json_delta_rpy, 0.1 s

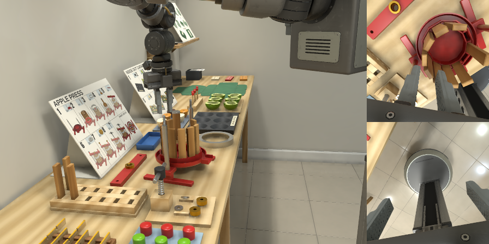R 282 -59 442, 0 0 -100, 0 -100 0, 110. L 440 393 225, 0 -1 -100, -19 -98 1, 24. Base. Camera -499 947 511, 80 -53 -29, -56 -82 -5

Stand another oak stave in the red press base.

{"left": {"position": {"x": -1.3, "y": 22.9, "z": 0.0}, "rotation": {"roll": 0.1, "pitch": 0.0, "yaw": -2.5}}}
